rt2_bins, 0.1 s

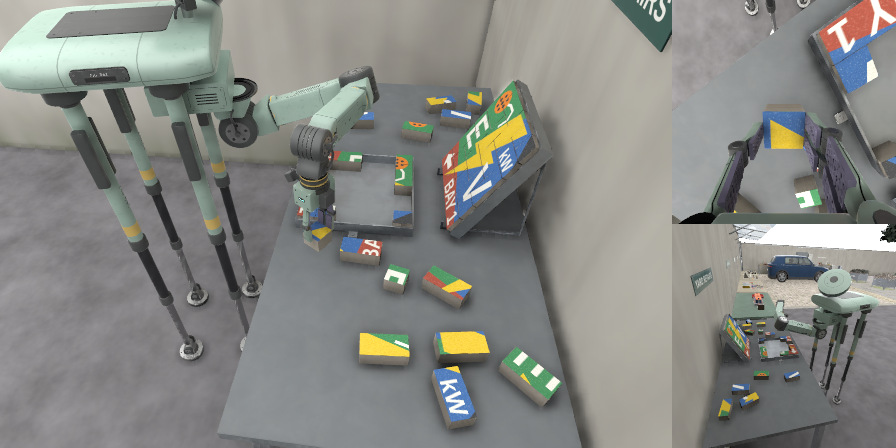R 410 -384 111, 0 -1 -100, 74 67 0, 51. Base. Camera 373 -1123 858, 8 70 -71, 99 -13 -2

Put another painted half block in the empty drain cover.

0 141 135 128 129 128 158 168 128 128 128
